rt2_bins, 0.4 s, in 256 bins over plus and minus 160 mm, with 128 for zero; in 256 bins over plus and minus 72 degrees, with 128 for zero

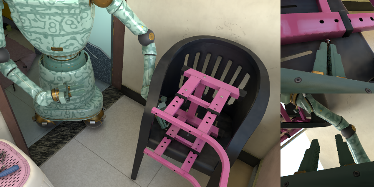R 308 128 551, -14 97 18, -99 -15 4, 30. L 490 562 439, 73 38 -57, 46 -89 1, 4. Camera 1250 246 1389, -72 15 -67, 12 99 10

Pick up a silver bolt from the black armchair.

0 128 128 128 128 128 128 185 116 78 141 130 129 123 242
